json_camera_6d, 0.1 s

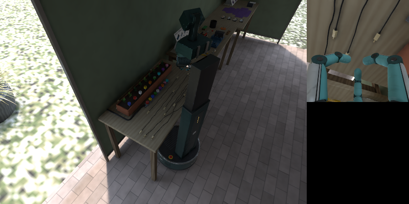R 356 -375 2031, 5 64 77, -79 -44 42, 31, tips 0 -28 138, 19 11 135, -19 11 135. Base. Camera 2154, -1 -68 -73
{"arm": {"position": [0.356, -0.375, 2.031], "rotation": [-0.606, 0.629, -0.487, -0.794, -0.443, 0.416], "gripper": 0.031, "thumb": [0.000, -0.028, 0.138], "index": [0.019, 0.011, 0.135], "middle": [-0.019, 0.011, 0.135]}, "base": [0.000, 0.000, 0.000]}

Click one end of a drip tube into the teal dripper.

{"arm": {"position": [0.379, -0.357, 2.029], "rotation": [-0.584, 0.644, -0.494, -0.810, -0.422, 0.407], "gripper": 0.034, "thumb": [0.000, -0.026, 0.136], "index": [0.021, 0.013, 0.137], "middle": [-0.021, 0.013, 0.137]}, "base": [0.000, 0.000, 0.000]}
